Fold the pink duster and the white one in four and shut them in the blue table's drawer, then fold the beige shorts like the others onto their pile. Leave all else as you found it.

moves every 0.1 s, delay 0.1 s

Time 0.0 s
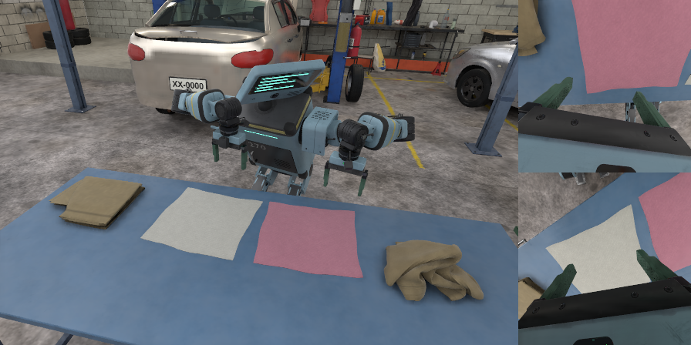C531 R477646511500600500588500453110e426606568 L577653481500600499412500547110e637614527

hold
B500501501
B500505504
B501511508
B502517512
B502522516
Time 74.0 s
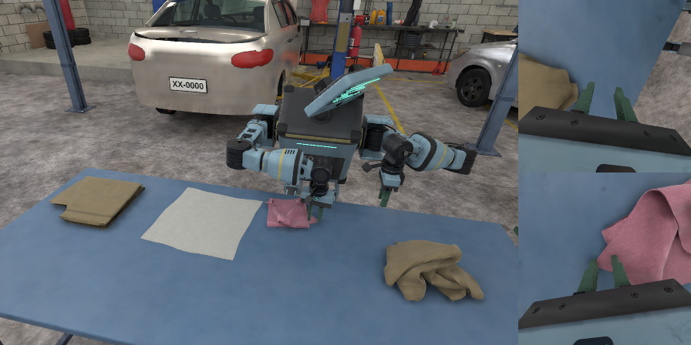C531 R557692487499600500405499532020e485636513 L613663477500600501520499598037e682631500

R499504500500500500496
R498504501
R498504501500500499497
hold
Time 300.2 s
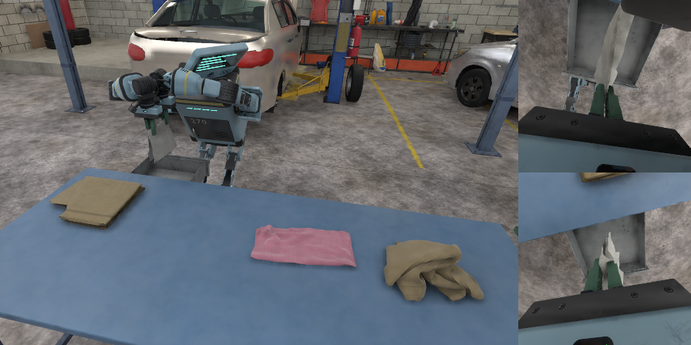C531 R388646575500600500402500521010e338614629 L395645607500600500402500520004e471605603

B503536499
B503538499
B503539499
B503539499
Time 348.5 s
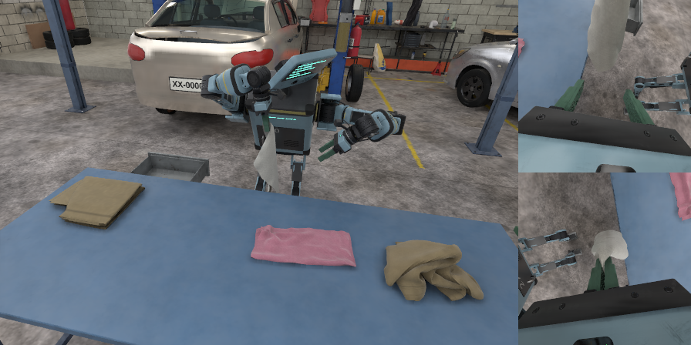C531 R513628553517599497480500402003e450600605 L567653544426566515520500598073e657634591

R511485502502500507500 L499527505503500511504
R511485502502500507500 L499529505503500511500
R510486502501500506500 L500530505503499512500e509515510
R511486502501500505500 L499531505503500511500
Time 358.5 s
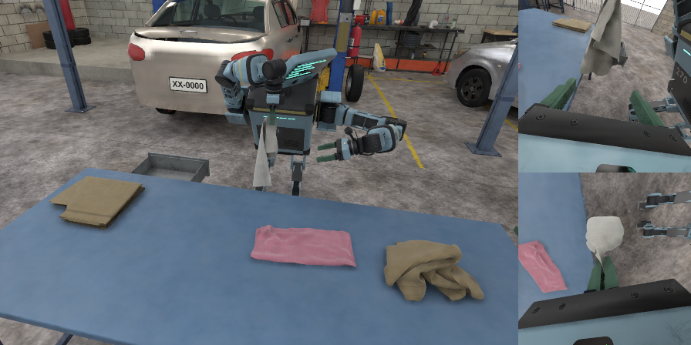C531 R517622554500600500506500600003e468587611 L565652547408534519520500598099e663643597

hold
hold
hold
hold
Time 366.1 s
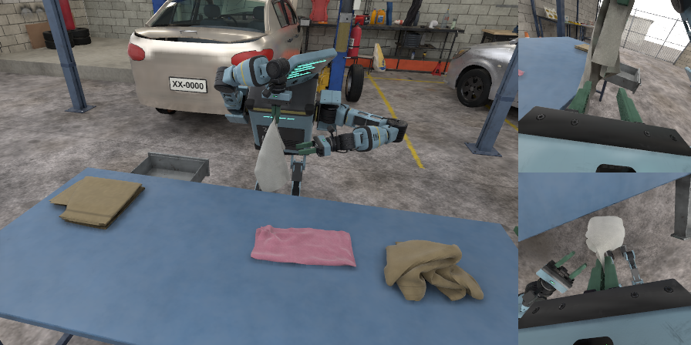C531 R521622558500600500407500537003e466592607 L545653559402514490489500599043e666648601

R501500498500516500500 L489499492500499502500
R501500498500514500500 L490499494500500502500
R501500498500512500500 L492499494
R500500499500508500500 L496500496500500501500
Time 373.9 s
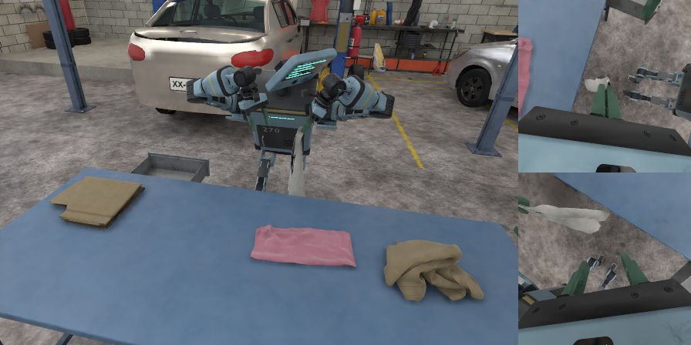C531 R506629562532594491419522445059e432607610 L548627551455589505512500599002e636610581

R491504505494487494500 L499494500499501494500
R491505505493487494500 L499495501499502493500
R491507505492488493500 L499494501498502493500
R492510504491490491500 L498494500498501494500
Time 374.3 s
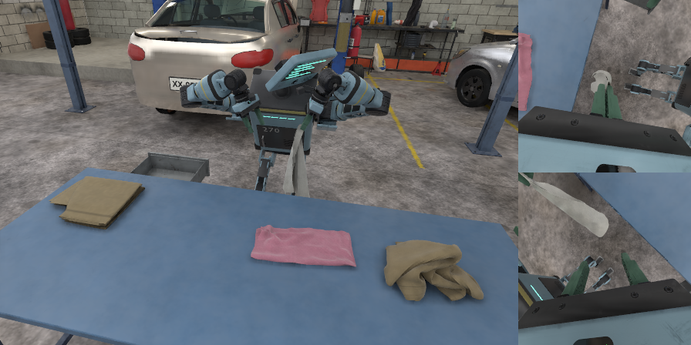C531 R501632564545589489436523426059e422616614 L547625551465593505514500599002e629605580

R491515504491491491500e477522515 L498494500499501494500
R491519504491491491500 L499494500499501493500
R492522505490490491500 L499494500499502493500
R492525505490490491500 L498494501499502494500
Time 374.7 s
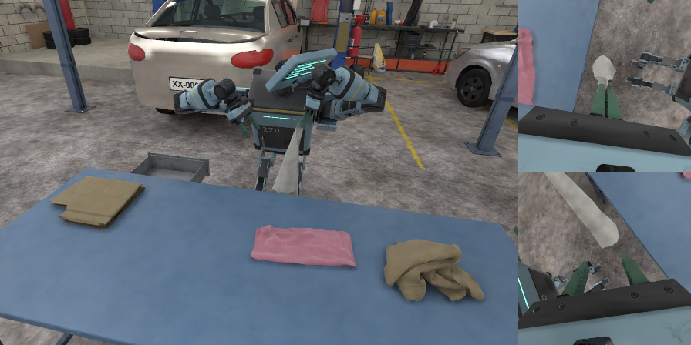C531 R498639566559580485451521415059e411627620 L547622551474597504516500599002e624602579

R494527504491490491500 L498494501499501494500
R496528504491491491500 L498493500498501494500
R499529503490493491500 L498493500498501494500
R500530503489495491500 L497494501498501493500
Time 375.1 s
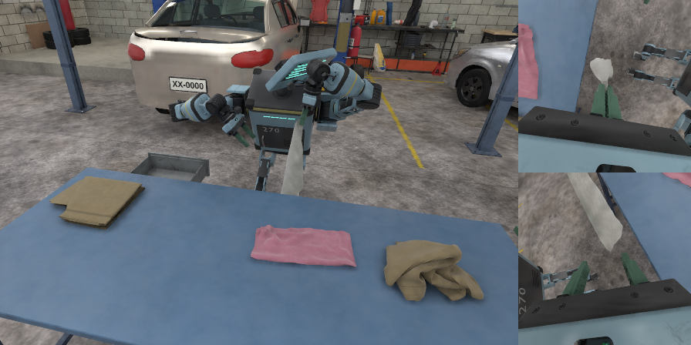C531 R496651567571568484465514407059e404641627 L546619551483598503517500599002e618598580

R502533502489499490500 L497494501499501493500
R502536501490502489500e488527527 L496493501499502494500
R503538501490503488500 L495493501498502494500
R503537501490503489500 L496494502498501494500
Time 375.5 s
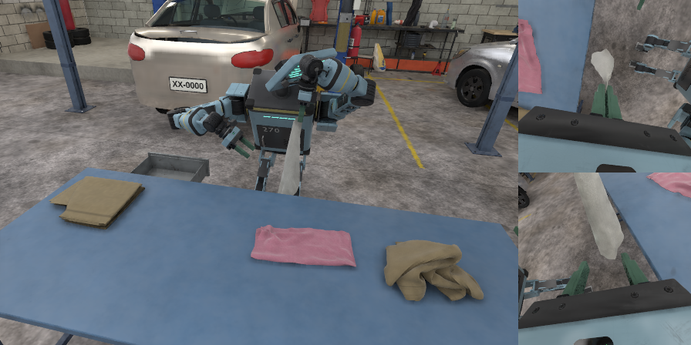C531 R497664568580554475467507406059e400650634 L544617551492600502519500598002e613596580

R502524501494502494500 L498497501
R501508500498501498500 L499499500
R501500500 Le500497502
hold
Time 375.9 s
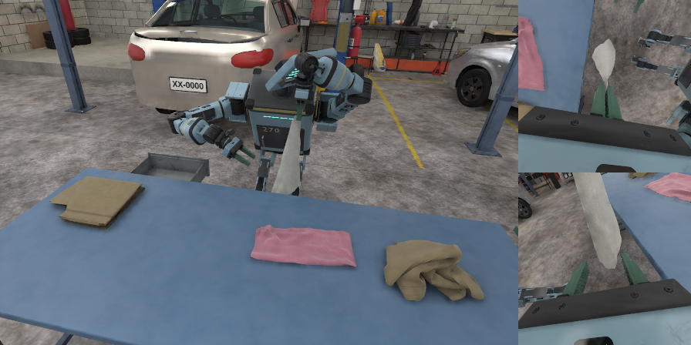C531 R497673568584545470465503406059e399657641 L543616552496600501519500598002e609594580

hold
hold
hold
hold
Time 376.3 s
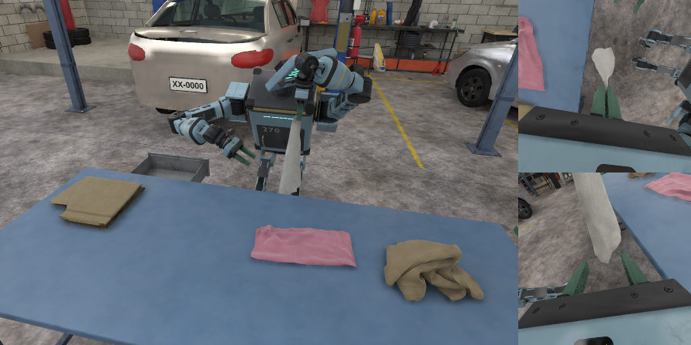C531 R497673568584546470465503406059e399657641 L543615552496600501519500598002e609593581

R500500499 L500500499
hold
hold
hold
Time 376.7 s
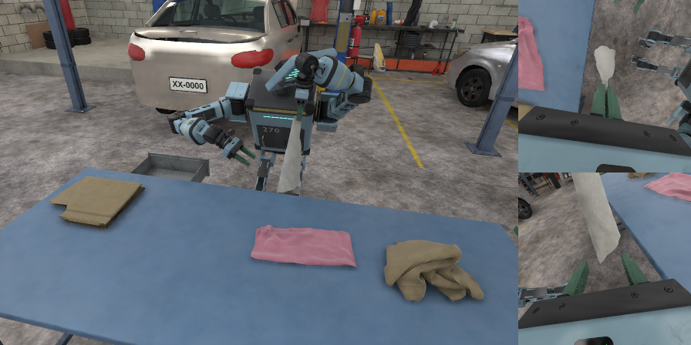C531 R497673568584546470465503406059e399658640 L543615551496600501519500598002e609593581

hold
R502512501497501497500 L499498501500501498500
R503523501495502495500 L498496501499501497500
R502521501496502495500 L497497501499501497500
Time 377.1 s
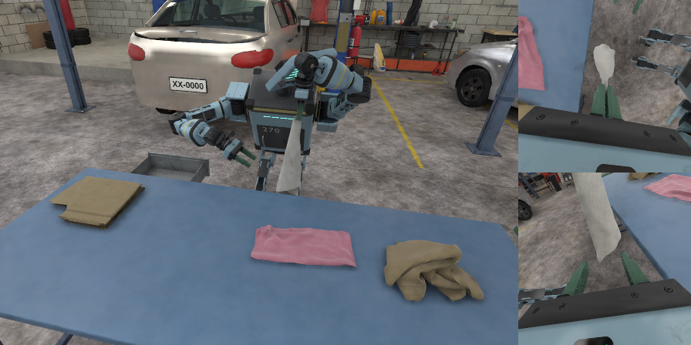C531 R498677568585541468464501407059e399661643 L543615552498600500520500598002e607592581

R501512500497501497500 L498498500
R501506500 L500499500500500499500
hold
L500500500
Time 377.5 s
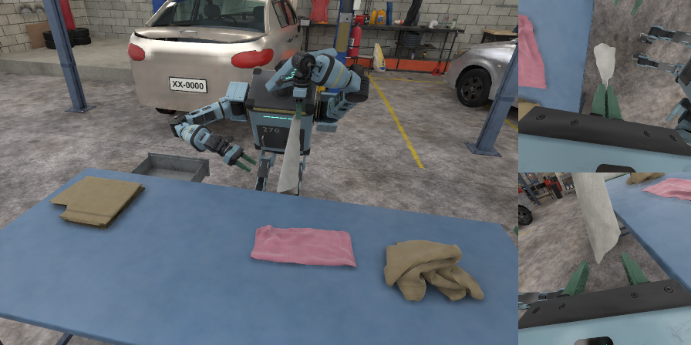C531 R499681568586538466463500407059e399664644 L543614552500600500520500598002e606592581

hold
hold
hold
hold
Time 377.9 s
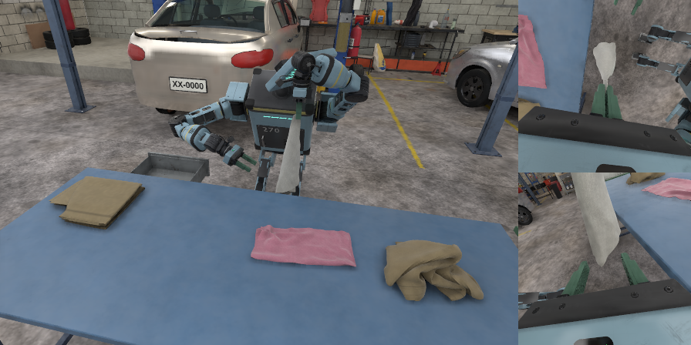C531 R499681568586538466463500407059e399664644 L543614552500600500520500598002e606592581

hold
hold
hold
hold
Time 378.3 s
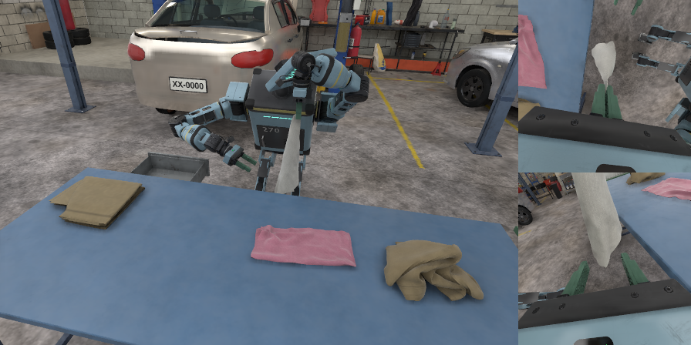C531 R499681568586538466463500407059e399664644 L543614552500600500520500598002e606592581

hold
hold
hold
hold
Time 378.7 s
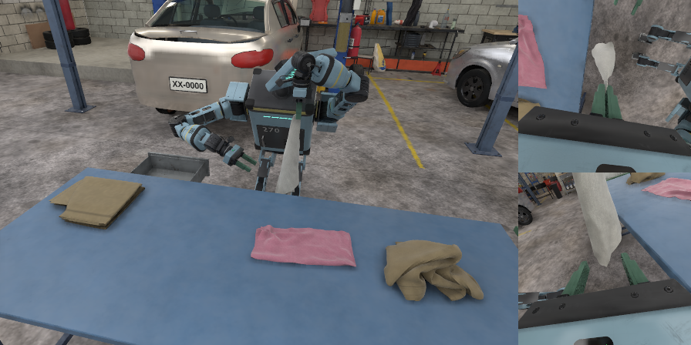C531 R499681568586538466463500407059e399664644 L543614552500600500520500598002e606592581

hold
hold
hold
hold
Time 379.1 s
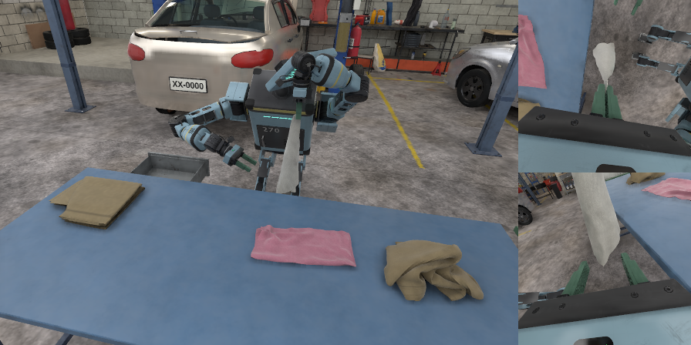C531 R499681568586538466463500407059e399664644 L543614552500600500520500598002e606592581

hold
hold
hold
hold
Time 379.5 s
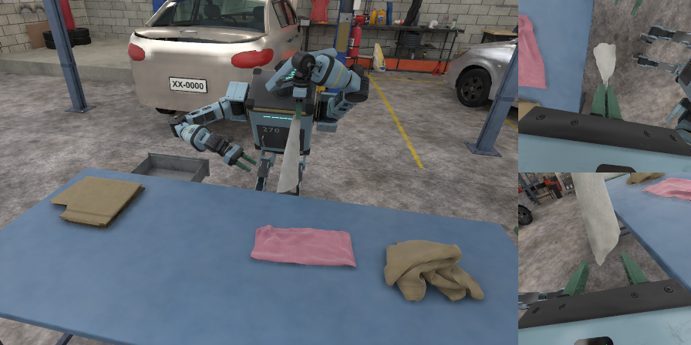C531 R499681568586538466463500407059e399664644 L543614552500600500520500598002e606592581

hold
hold
hold
hold
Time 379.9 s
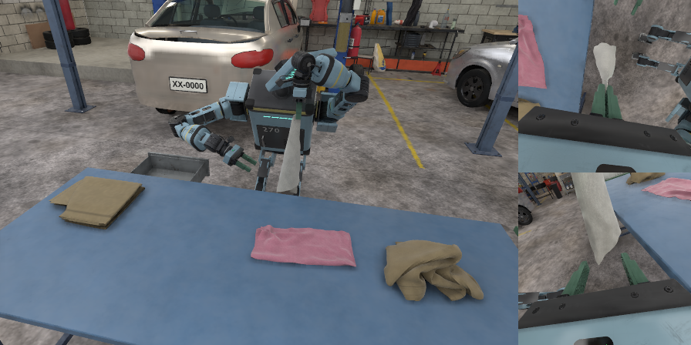C531 R499681568586538466463500407059e399664644 L543614552500600500520500598002e606592581

hold
hold
hold
hold
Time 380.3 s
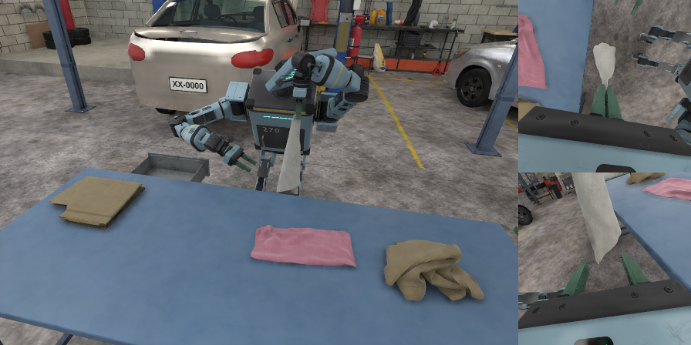C531 R499681568586538466463500407059e399664644 L543614552500600500520500598002e606592581

hold
hold
hold
hold
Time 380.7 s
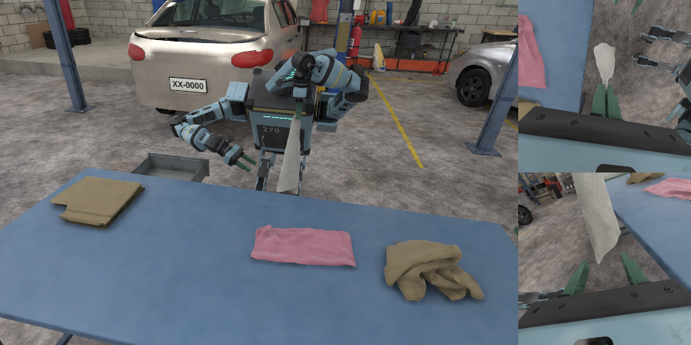C531 R499681568586538466463500407059e399664644 L543614552500600500520500598002e606592581

hold
hold
hold
hold
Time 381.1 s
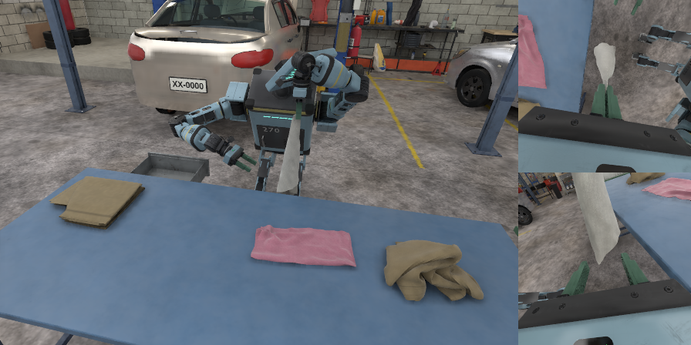C531 R499681568586538466463500407059e399664644 L543614552500600500520500598002e606592581

hold
hold
hold
hold
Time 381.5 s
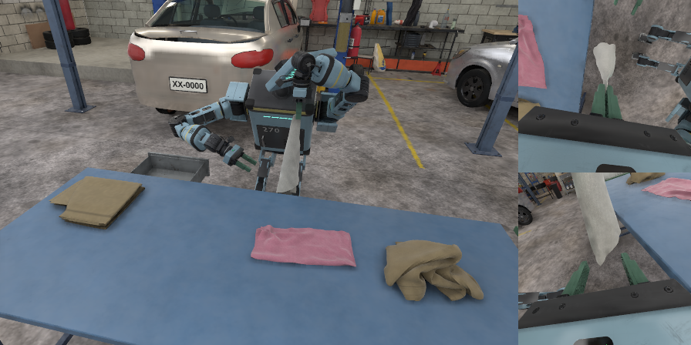C531 R499681568586538466463500407059e399664644 L543614552500600500520500598002e606592581

hold
hold
hold
hold
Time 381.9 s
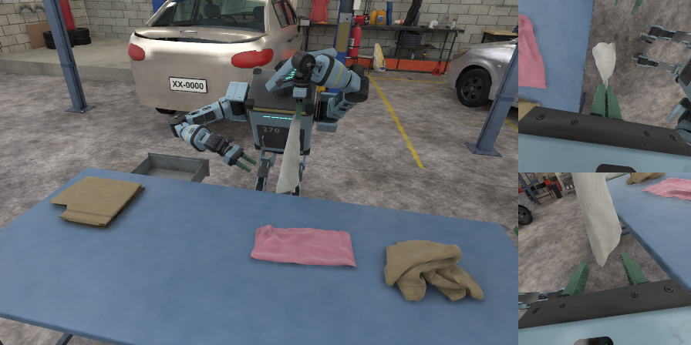C531 R499681568586538466463500407059e399664644 L543614552500600500520500598002e606592581

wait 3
L500500500500499500500
L500500500500496500500
L500500501501493501500
L500500501502490501500
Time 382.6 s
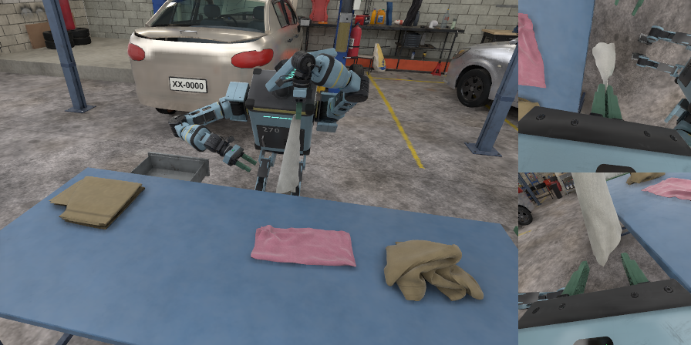C531 R499681568586538466463500407059e399664644 L543614552500600500518500598002e606592581

L500500500502486501500
L500500500503483502500
L500499500503482502500e503497503
L500499500503482502500
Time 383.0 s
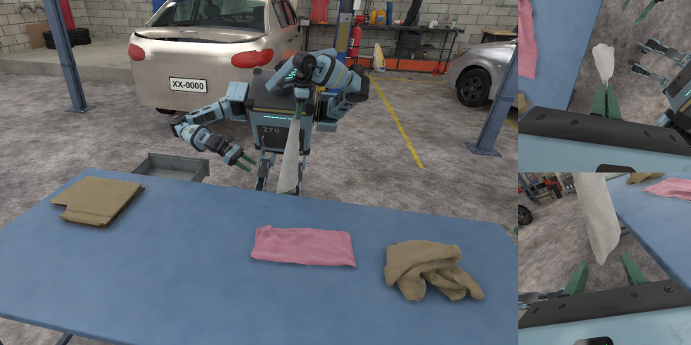C531 R499681568586538466463500407059e399664644 L542614552497600504495496600002e607592582

L499499501503481502500
L500500500503481502500
L500500500503481501500
L500499501503481501500
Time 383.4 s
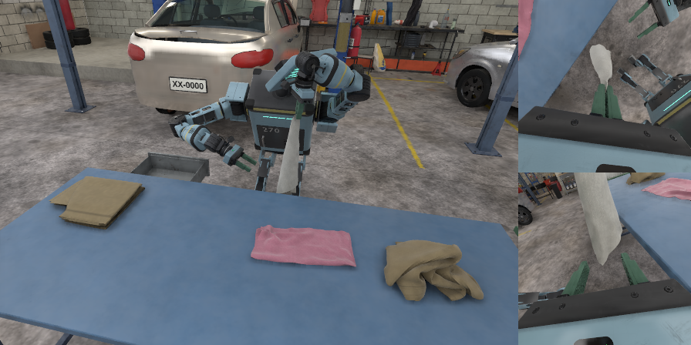C531 R499681568586538466463500407059e399664644 L542614552492599506467491594002e608591582

L499499501503481502500e505496503
L499500500503481502500e505500500
L500499500503481502500
R500500499500500499500 L500500500503482502500
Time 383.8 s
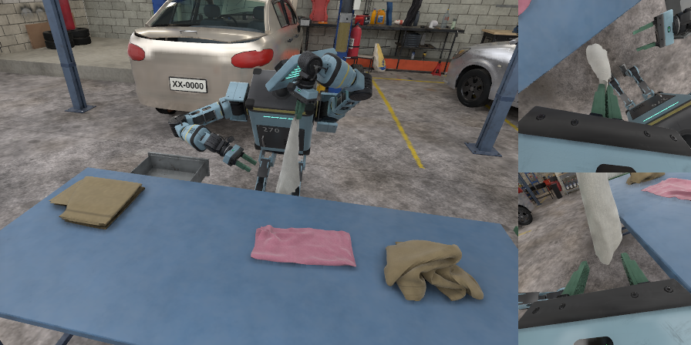C531 R499681568586538466463500407059e399664644 L542614552487599508442486580002e610591583

R500500500 L499499500503482501500
L499499500503481501500e503505497
L499499500503481502500e505509494
L500500500503481502500
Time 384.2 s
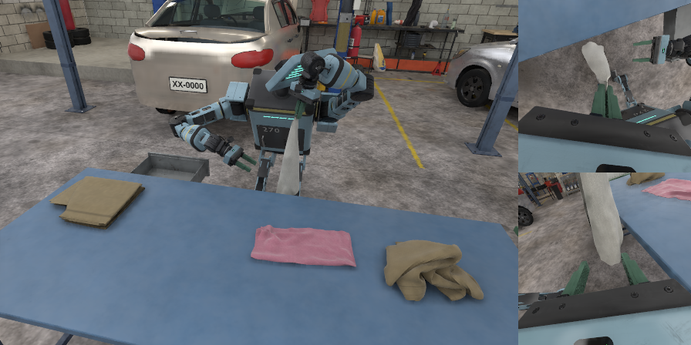C531 R498681568586537466463500407059e399664644 L542613552483598508423481561002e612593582

L500499499503481502500
L499499500503481502500e504505497
L499499500503482502500
L499500499504482501500
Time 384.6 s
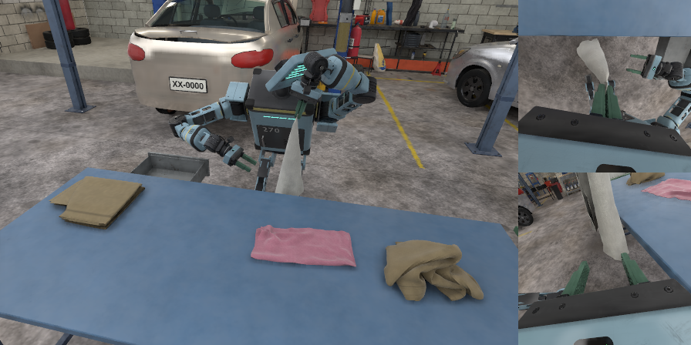C531 R499681568586537466463500407059e399664644 L542613552478597507411477539002e614594582

L499499500505482501500e502504497
L499499501506482501500
L500499501507482501500
L500498501508483501500
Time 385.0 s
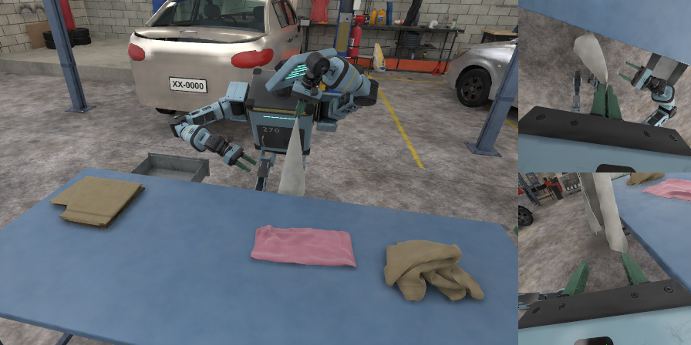C531 R498681568586537466463500407059e399664644 L541613552473596507404473508002e616596581

L499498501509483502500
L499498501509483502500e502506496
L499498501509483502500
L499498501508483501500
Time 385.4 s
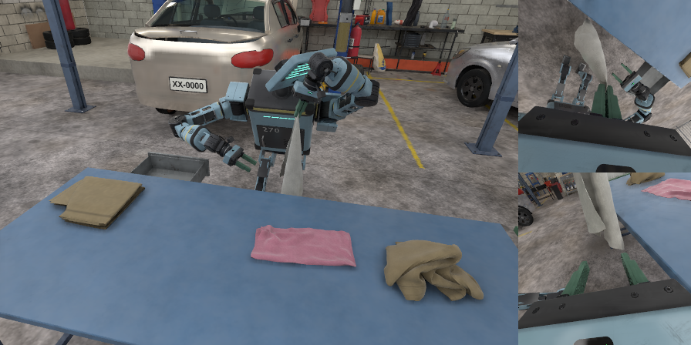C531 R499681568586537466463500407059e399664644 L541612553468594512407470480002e617598580

L499498501508483501500
L499498501508483501500e504508496
L499498501509483502500
L499498501509483502500
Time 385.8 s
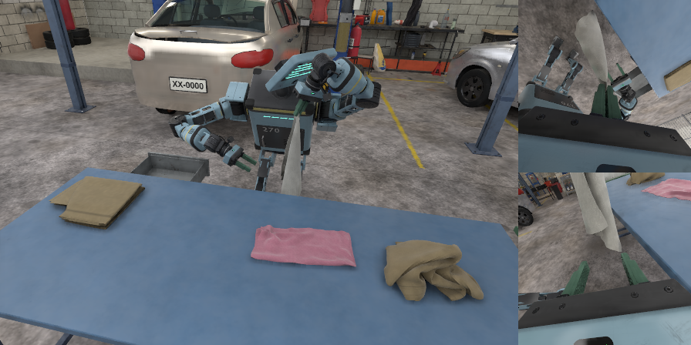C531 R499681568586537466463500407059e399664644 L540611553462591514416472453002e619600579

L499497501509483501500e504506498
L499497501508483501500e503510495
L499498500508483501500
L499498500509483501500
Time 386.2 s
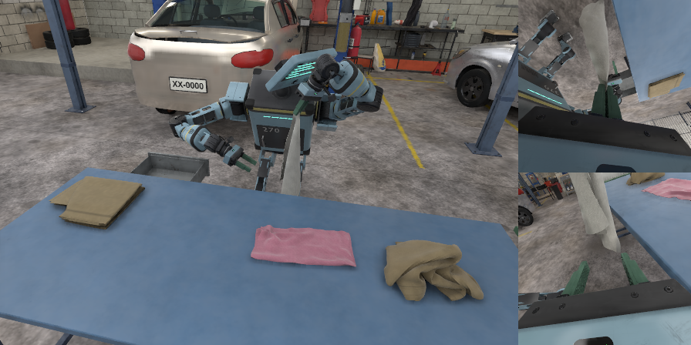C531 R499681568586537466463500407059e399664644 L540610553455588515432477430002e621602578

L499497501509483502500e506507498
L499497501508484502500
L499498500508484501500
L499497500508484501500
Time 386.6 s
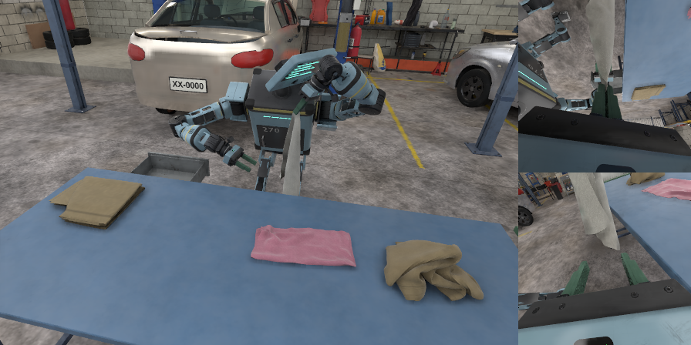C531 R499681568586537466463500407059e399664644 L539609553449585514450485415002e623604578

L499497501507486501500
L500498501506489501500
L500499500504492501500
L500499500502495500500
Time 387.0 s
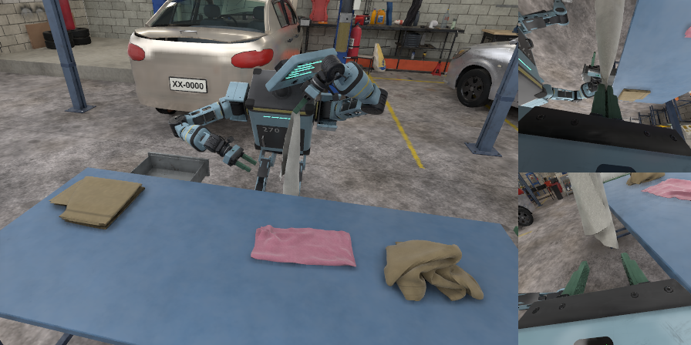C531 R499681568586537466463500407059e399664644 L539608554444582512470494405002e627604579

hold
hold
hold
hold
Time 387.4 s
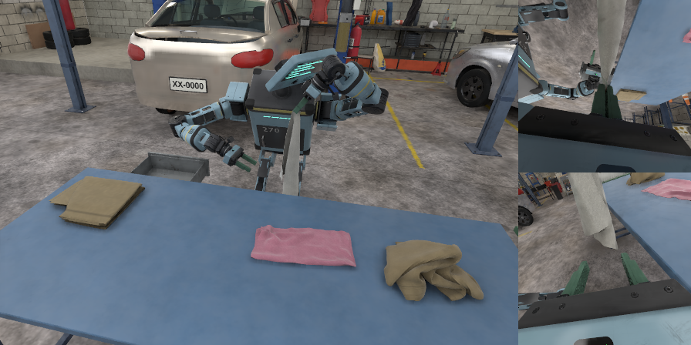C531 R499681568586537466463500407059e399664644 L539608554444582511473495404002e627604579

hold
hold
hold
hold
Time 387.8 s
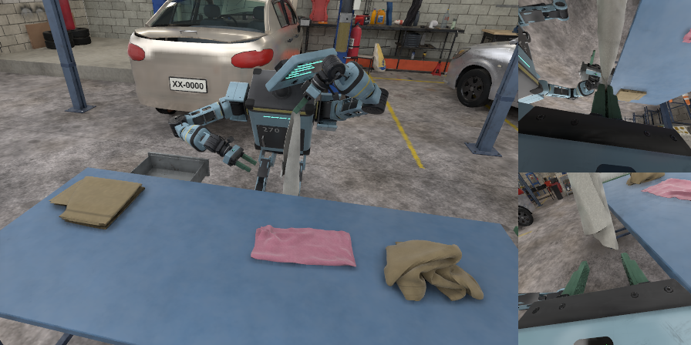C531 R499681568586537466463500407059e399664644 L539608554444582511473495404002e627604579

hold
hold
hold
hold
hold
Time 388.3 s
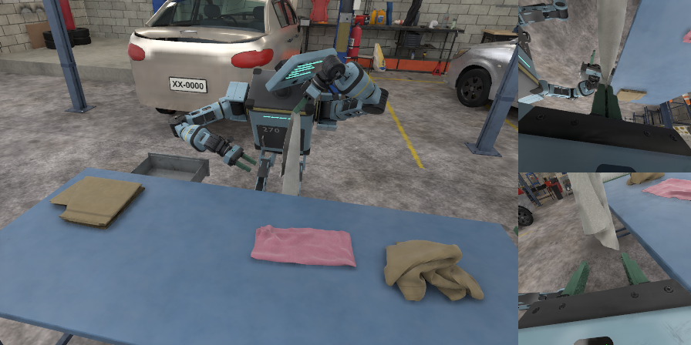C531 R499681568586537466463500407059e399664644 L539608554444582511473495404002e627604579

hold
hold
hold
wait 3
L500500500499501500500
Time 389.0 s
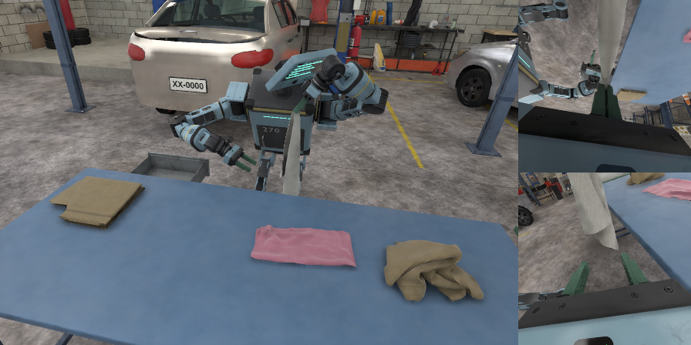C531 R499681568586537466463500407059e399664644 L539608554444582511473495404002e627604579

R501501499 L500500500498503500500
R503501499499500499500 L500501500497506500500
R505502500 L501501499496509499500
R507502500499501498500 L501501499494512498500
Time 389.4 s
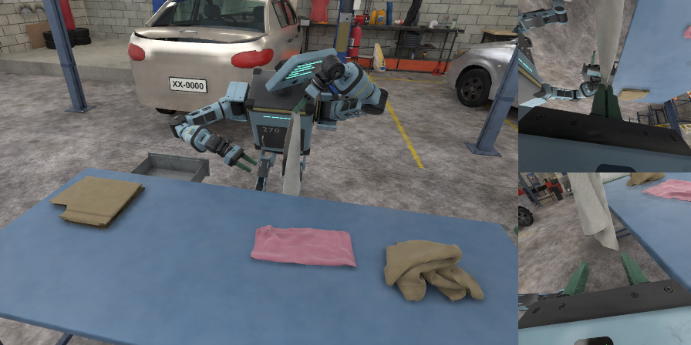C531 R499681568587536466463500407059e399664644 L539608554445583512466492406002e626604579

R508503500499501498497 L501501499492515498500
R508503500499500498500 L501501500491516498500
R508502500499500498500 L501501500491516498500
R509502499498501497500 L501502499491517498500
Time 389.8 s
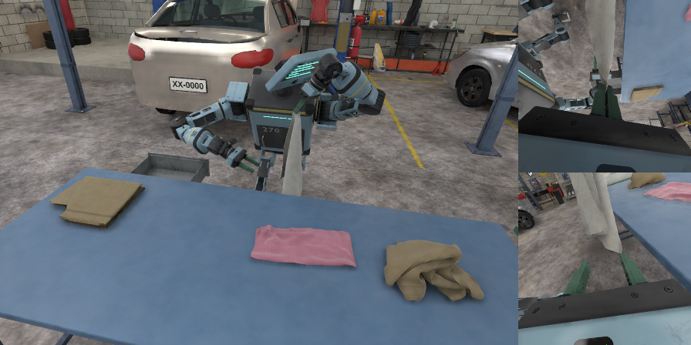C531 R503682568588533465462500407056e400667643 L540609553452587514444482419002e622604577

R509503500 L501502499491517498500
R508504500499501498500 L502501499491517498500
R508503500499501497497 L502501499491517498500e494496501
R509503500499500497500 L501502499491517498500
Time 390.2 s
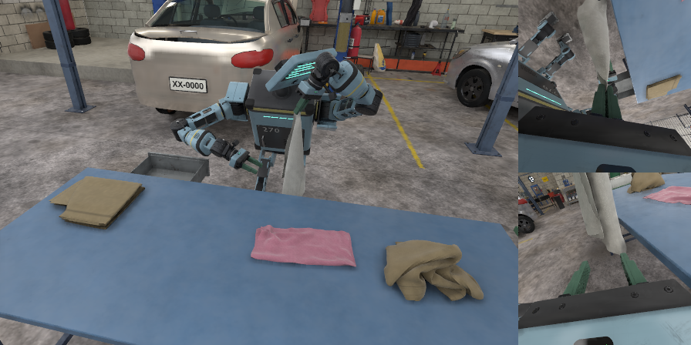C531 R507684568588529463461500408053e402669642 L540609553459590513424475440002e618603577

R509502500499500498500e502502496 L501501499490516498500
R508503499499501498500e502501496 L501501499490516498500
R508503499498501498497e503503496 L501501499491517498500
R509503500498501497500 L501502498491517498500
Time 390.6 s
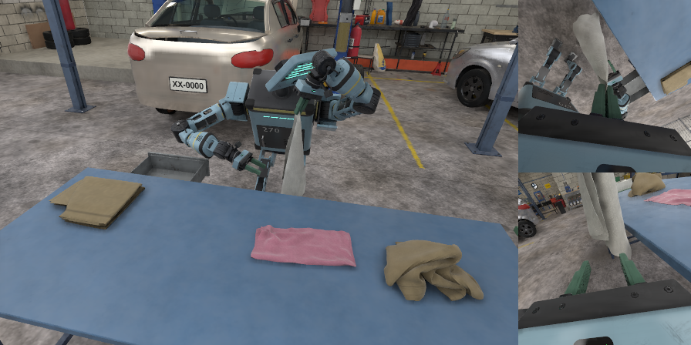C531 R511685568589525462460499408050e403671640 L541610553466593509411471464002e616603577

R509503500 L501502498491517498500
R508503500499500498500 L501502499492517498500
R508503500499500497500 L501501499494518498500
R508503500499501497500 L501501499495518497500
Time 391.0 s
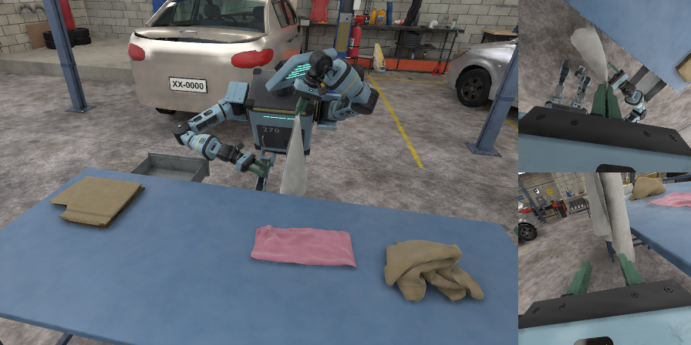C531 R514686568590521461460499408050e404672639 L541611552471595507405471488002e615603576

R509503499499501498496 L501501499495518497500
R509503500498501498500 L502501499495518497500
R508503500499501498500 L502502499496519497500
R508503500499500498500 L501502500496519497500
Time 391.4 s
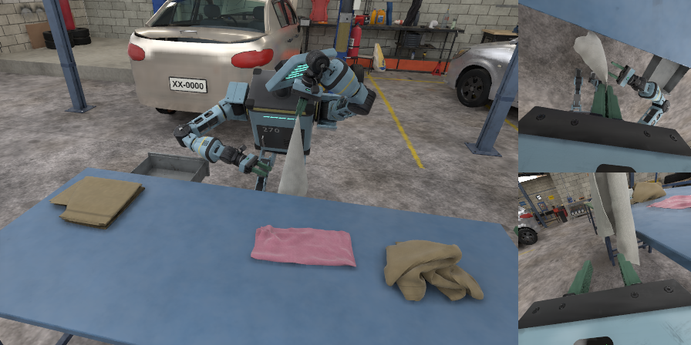C531 R518687569590517459459500409046e406675637 L542611551478597507405477520002e610603575

R508502499499500497500 L501502499496518497500e495497501
R508503500499501497500 L501501499496518497500
R508503500498501498496 L502501499495518498500e498494503
R508503499498501498500 L502502499495518498500e500493504
